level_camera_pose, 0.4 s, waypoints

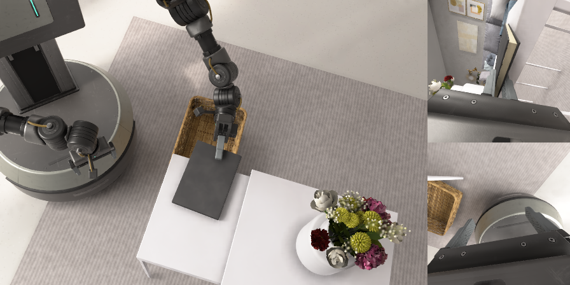R -271 1349 493, 0 100 0, -88 0 -48, 110. L 113 1245 486, -14 0 -99, 0 100 0, 14. Camera 1759, 7 92 39, 100 -8 0
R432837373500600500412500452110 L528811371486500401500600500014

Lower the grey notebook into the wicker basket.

L530804376487501401500600501000
